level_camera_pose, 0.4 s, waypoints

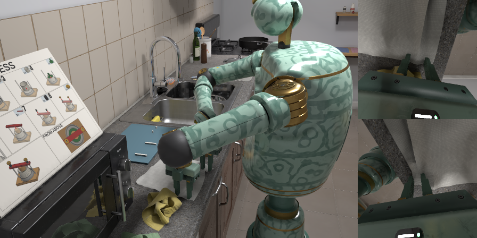R 84 712 1185, 0 100 0, -90 0 44, 19. L -11 712 1010, -1 100 0, 87 1 -50, 36. Base. Camera 726, -1 39 92, 100 4 0
R521678546500600500410500544019 L497678503499600500587501450036 B500500500

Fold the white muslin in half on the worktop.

R522679546500600500411500545027 L497679502499600500587501450036
